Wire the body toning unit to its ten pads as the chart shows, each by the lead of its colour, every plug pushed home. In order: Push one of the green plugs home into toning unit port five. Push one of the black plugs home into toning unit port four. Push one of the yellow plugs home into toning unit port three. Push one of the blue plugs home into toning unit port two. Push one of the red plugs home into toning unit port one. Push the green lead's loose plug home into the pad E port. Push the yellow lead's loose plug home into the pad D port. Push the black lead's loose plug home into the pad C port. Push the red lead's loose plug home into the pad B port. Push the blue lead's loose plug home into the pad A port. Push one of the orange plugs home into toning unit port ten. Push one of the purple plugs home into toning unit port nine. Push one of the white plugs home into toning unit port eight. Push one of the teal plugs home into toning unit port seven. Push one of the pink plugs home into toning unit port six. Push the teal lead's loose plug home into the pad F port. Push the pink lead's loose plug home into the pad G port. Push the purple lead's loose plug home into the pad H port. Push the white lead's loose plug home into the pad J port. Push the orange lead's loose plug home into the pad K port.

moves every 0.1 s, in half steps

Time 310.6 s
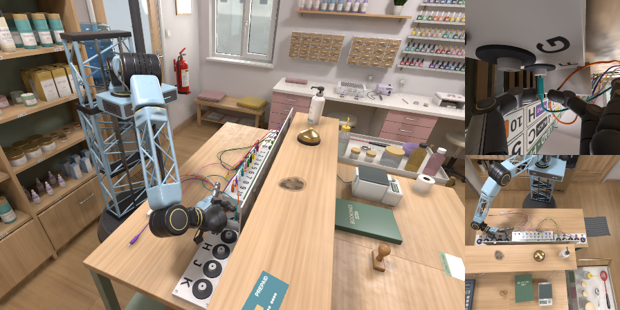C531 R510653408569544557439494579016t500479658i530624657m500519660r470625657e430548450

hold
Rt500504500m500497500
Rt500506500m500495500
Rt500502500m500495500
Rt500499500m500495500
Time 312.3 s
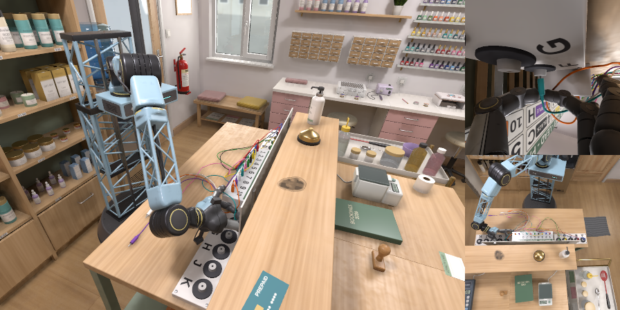C531 R510653408569544557438494579004t500484657i530606670m500511659r470606671e430549450

R500522502i500492504r500493504
R498522500t500513493i500491504r500494503
R498522500
hold
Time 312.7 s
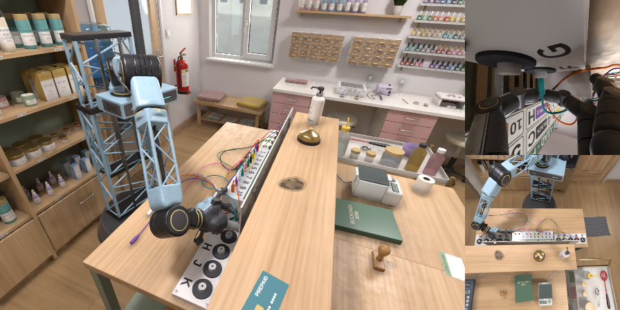C531 R510654408569544557438494579003t500484657i530596675m500511659r470599674e430549449

Rr500496501
hold
Ri500499501r500496502
hold
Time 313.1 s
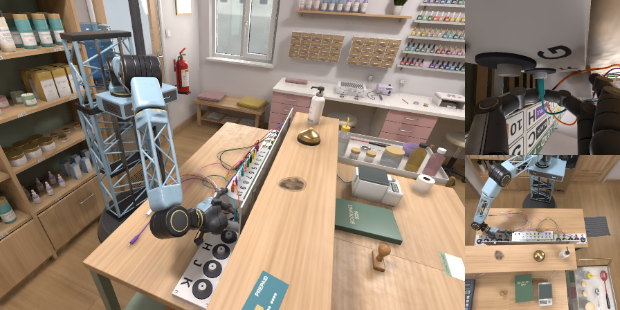C531 R510654408569544558438494578003t500484657i530595675m500511659r470597675e430550449

hold
R498508502t500512494i500502499m500481489r500500499
R498502502t500505497i500513493m500491495r500512493
R498502502t500498500i500523487m500504500r500517490
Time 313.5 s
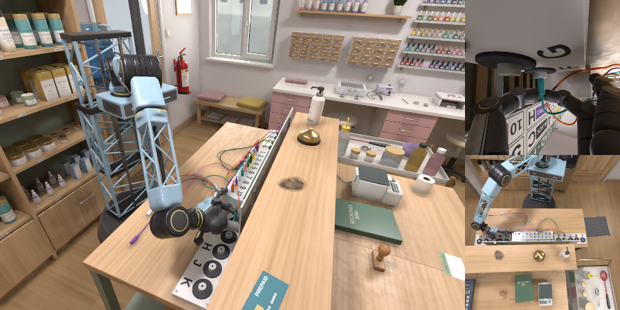C531 R510654408569544558438494578004t500484657i530599674m500510659r470600673e430549450

Rt500496501i500522486m500508501r500523486
Rt500496501i500515488m500509501r500518487
Rt500497501i500506495
R500500500i500507494m500502500
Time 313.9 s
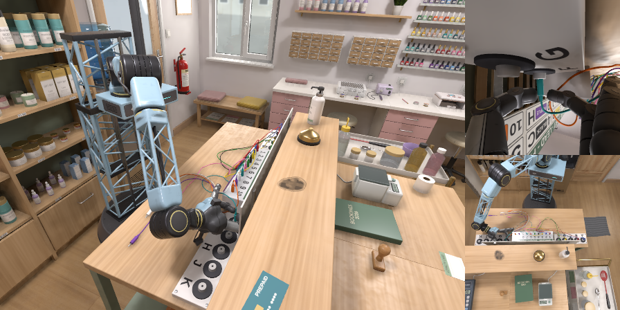C531 R509654408569544558438494579017t500479658i530618663m500519660r470623658e430549449

Ri500508493
R500498498i500504496m500499500
R493494495
R485488489t500501500
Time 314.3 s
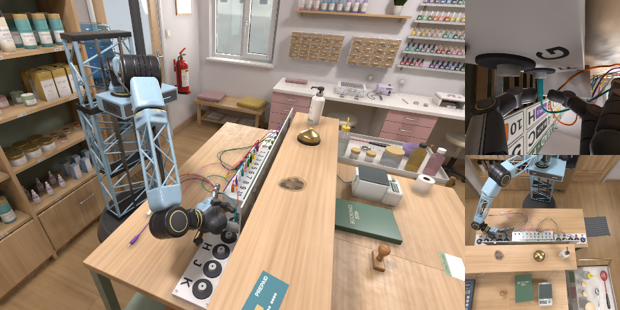C531 R509654408569544558438494579017t500478658i530624657m500519660r470625657e429549449

R474480484
R464472485498498502500
R444454501495496509500
R428438523489492513500e503398532
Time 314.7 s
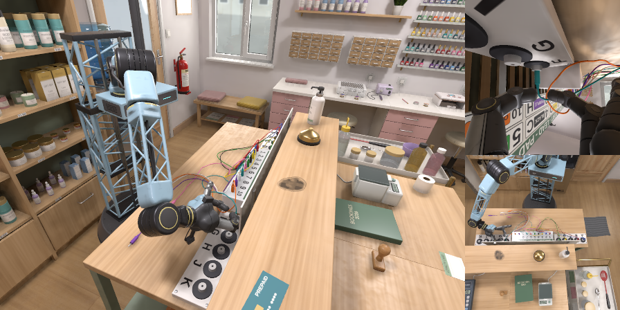C531 R503649405568545558438494578016t500479658i530625657m500518660r470625657e426542449

R424434541480486520500e523378556
R429448553472482527500t500501500m500499500e533376571
R439468552469480529500t500502499i500499501m500497499r500499501e535390577
R442482548467478531500t500501500i500500501m500499500r500500499e540406579
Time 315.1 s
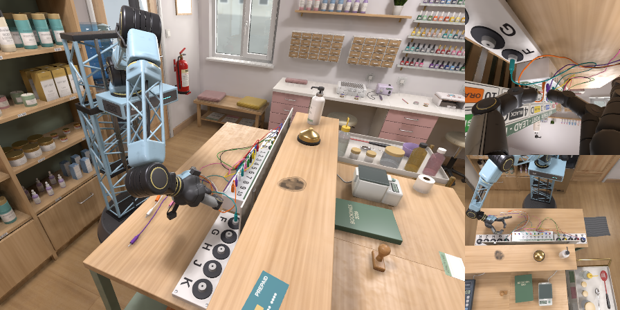C531 R486638415554566553431497573015t500480658i530625657m500518660r470625657e431517463

R448494543465478531500t500501500r500500499
R454500543465478531500r500501499
R456504540465478531500
R457510538463478532500i500501499
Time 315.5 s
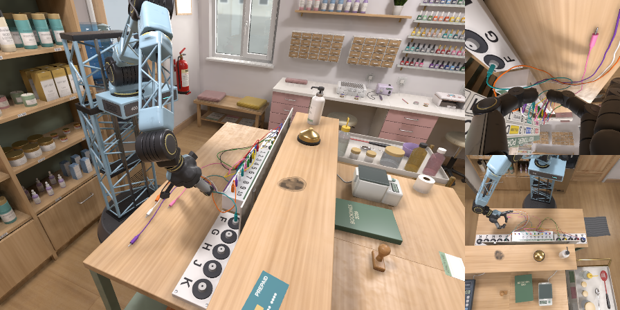C531 R475638423531586540422499562013t500480658i530624658m500517660r470625656e438501479

R456516540463478532500
R452520545463478532500
R446528547463478532500
R443538552465480529500
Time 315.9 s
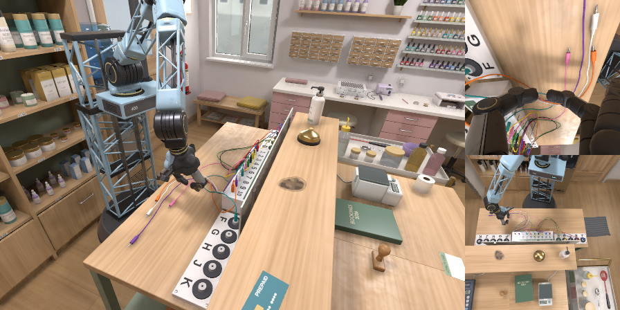C531 R464642431508598519414498550013t500480658i530623658m500517660r470625656e446492496

R442546550470484523500
R448548541479488516500
R459542530487492511500
R472534523
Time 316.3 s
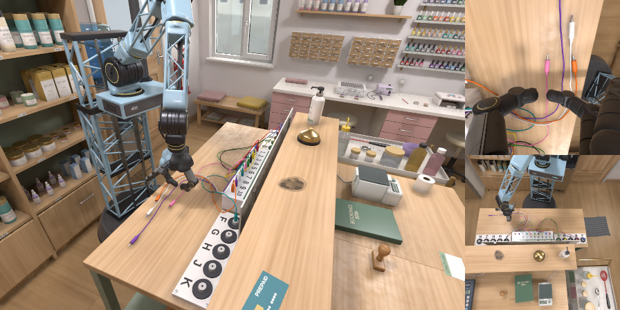C531 R453652439496600504410495543013t500480658i530623658m500517660r470625656e450490505

R485520513
hold
R500500500
hold
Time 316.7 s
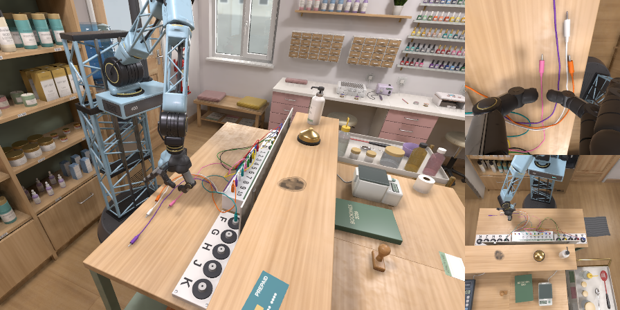C531 R451654441495600503410494543013t500480658i530623658m500517660r470625656e451491505

hold
hold
R495512492
R493524485
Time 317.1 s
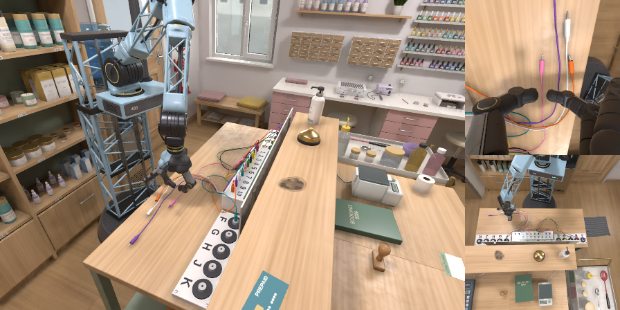C531 R451655440495600503410494543013t500480658i530623658m500517660r470625656e451491504

R488534477498500500500
R486538475
R488534483
R495528490
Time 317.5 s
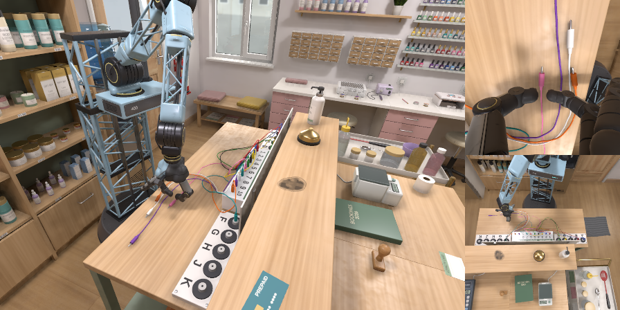C531 R449662436495600502410494543013t500480658i530623658m500517660r470625656e452497498

R498522498
R500516500
hold
hold
